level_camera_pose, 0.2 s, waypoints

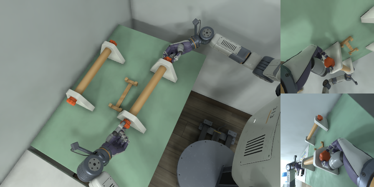R 99 766 545, -53 0 -85, -77 43 48, 21, tips 14 21 124, 16 70 125, 7 43 71, -10 40 63, -21 40 57. L -109 765 213, 54 0 84, -1 -100 1, 21, tips 16 -22 124, 15 -71 125, 7 -44 72, -10 -40 63, -21 -39 57. Base. Camera 1653, -5 90 43, 100 5 0
R525691386447500415423543548021t500500500i500500500m500500500r500500500l500500500 L473691303554500584499400501021t500500500i500500500m500500500r500500500l500500500 B500500500

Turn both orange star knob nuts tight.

R525691386448500415450581531006t503518496i502481495m500500498r500500498l500499499 L472691303554500584540412475005t500481496i503519495m500500497r500500497l501499497
